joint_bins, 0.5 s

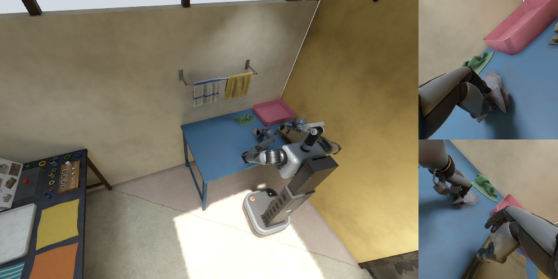R joints 5 60 -14 138 44 -76 31, 484 -224 155, 0 -1 -100, 95 32 -1, 50, tips 17 13 123, 27 80 125, 6 80 125, -16 80 121. L joints 35 22 -60 98 -1 -75 69, 579 -27 47, 16 -2 -99, -99 5 -16, 5, tips 16 -31 124, 24 -51 125, 6 -52 126, -13 -49 121. Torso joints 649. Base. Camera -526 925 1469, 62 -21 -75, -28 -96 5

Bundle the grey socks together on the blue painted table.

128 128 128 128 128 128 128 134 128 128 128 128 128 128 128 128 128 128 128 128 147 120 144 118 159 111 113 0 128 128 128 128 128 128 128 128 128 128 128 128 127 128 128 128
